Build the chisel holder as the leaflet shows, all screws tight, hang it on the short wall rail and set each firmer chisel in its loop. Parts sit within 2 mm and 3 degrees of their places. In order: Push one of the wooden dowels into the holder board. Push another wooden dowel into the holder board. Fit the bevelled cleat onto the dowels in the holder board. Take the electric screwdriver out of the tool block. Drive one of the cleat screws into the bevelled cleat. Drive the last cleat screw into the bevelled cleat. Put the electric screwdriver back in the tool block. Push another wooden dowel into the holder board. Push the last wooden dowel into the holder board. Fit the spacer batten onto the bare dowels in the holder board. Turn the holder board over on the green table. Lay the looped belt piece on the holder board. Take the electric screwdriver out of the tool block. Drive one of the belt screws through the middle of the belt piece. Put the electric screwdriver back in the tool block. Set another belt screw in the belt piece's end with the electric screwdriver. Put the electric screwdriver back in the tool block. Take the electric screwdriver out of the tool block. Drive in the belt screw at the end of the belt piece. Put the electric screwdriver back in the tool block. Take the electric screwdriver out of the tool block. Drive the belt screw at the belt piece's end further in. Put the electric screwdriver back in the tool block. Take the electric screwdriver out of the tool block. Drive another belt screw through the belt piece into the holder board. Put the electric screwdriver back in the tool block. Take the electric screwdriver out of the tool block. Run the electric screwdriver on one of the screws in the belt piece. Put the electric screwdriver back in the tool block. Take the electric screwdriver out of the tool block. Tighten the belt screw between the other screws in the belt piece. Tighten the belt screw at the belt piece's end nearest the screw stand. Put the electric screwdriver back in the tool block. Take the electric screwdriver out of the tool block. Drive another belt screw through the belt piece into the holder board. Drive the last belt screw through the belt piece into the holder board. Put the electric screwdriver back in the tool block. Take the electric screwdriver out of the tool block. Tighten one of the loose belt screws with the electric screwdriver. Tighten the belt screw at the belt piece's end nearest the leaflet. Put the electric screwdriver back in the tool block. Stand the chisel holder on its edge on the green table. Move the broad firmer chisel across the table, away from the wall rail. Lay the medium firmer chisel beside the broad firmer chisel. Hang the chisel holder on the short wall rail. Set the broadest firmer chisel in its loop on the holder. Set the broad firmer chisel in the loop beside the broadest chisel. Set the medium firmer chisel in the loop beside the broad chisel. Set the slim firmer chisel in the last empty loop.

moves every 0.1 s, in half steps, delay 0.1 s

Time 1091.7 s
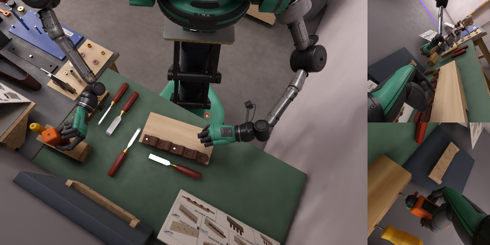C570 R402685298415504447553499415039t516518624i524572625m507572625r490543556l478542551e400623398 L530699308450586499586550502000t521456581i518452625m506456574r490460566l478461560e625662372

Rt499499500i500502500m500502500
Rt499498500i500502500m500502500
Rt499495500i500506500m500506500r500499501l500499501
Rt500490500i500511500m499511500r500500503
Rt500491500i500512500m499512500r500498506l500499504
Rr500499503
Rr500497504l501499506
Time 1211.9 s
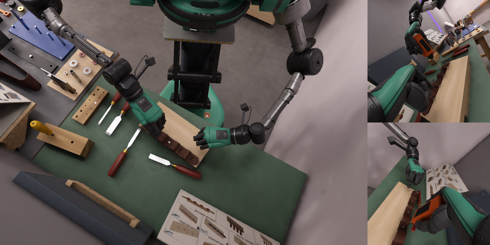C570 R489675313509599486571484431037t526507624i521560627m504559630r487572621l473592608e403623390 L526699305450587499587550501000t521456581i518452625m506456574r490460566l478461560e621663369

hold
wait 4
R500500500498500501500
R498500500
hold
R498498500
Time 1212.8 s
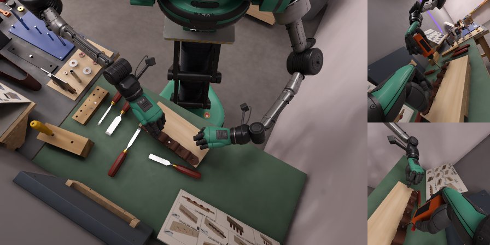C570 R489676312509598485571483431037t526507624i521560627m504559630r487572621l473592608e403623390 L526699305450587499587550501000t521456581i518452625m506456574r490460566l478461560e621663369

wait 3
R501498502
R501498504
hold
hold
R502498500
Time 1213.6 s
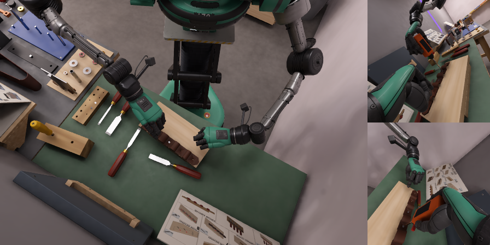C570 R489676313509598485571483431037t526507624i521560627m504559630r487572621l473592608e403623390 L526699305450587499587550501000t521456581i518452625m506456574r490460566l478461560e621663369

hold
hold
hold
R500502500 L497522522501500496500
R498506500 L492546543500500490500
R498506501 L490560553501500486500
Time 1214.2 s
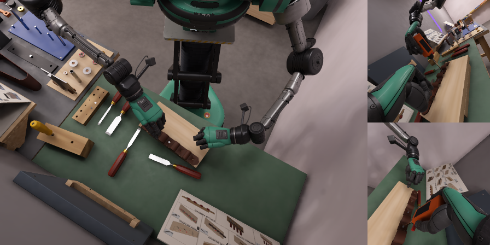C570 R489676313509598485571483431037t526507624i521560627m504559630r487572621l473592608e403623390 L526701307451587499587549501000t521456581i518452625m506456574r490460566l478461560e622663370

R500502502 L489554549501500486500
R500504502 L493542531500500492500
R500504500 L497526512
R500506502 L500512502
hold
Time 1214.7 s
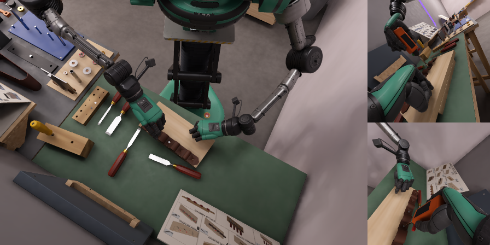C570 R489678313509598485571483432037t525507624i521560627m504559630r487572621l473592608e403623390 L525713316459591499591541502000t521456581i518452625m506456574r490460566l478461560e623665374

R498506501
R498506500
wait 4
L499500498
hold
hold
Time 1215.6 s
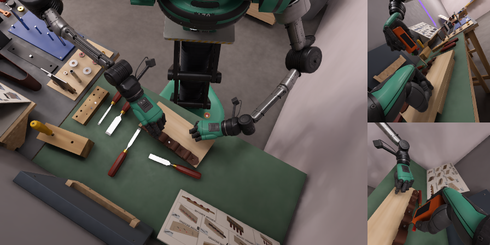C570 R489678313509598485571483432037t525507624i521560627m504559630r487572621l473592608e403623390 L524714316459591499591541501000t521456581i518452625m506456574r490460566l478461560e622666374

hold
R498512501502502500500 L500504500
R498516501 L500510502
R497522503 L500510502502500499500
R497526503502500499500
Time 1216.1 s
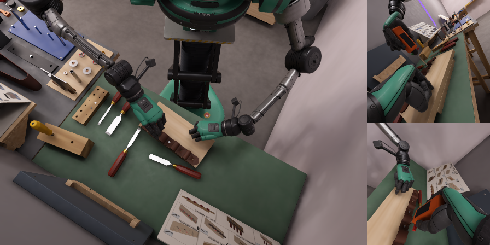C570 R489678313509599485571484432033t524511624i521559627m504558629r487572621l472592608e403623390 L524714316459591499591541501000t521456581i518452625m506456574r490460566l478461560e622666374

R498530501m500489496
R496532499i499490497
R497532497i499489497
R497532497502502499500
Rm501487495
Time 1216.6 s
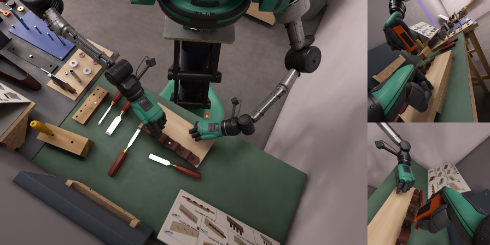C570 R489679314509599486571484432033t524513624i521561627m504561630r487572621l472592608e403624390 L525714317459591500591541502000t521456581i518452625m506456574r490460566l478461560e622666373

hold
hold
R495530495
hold
hold
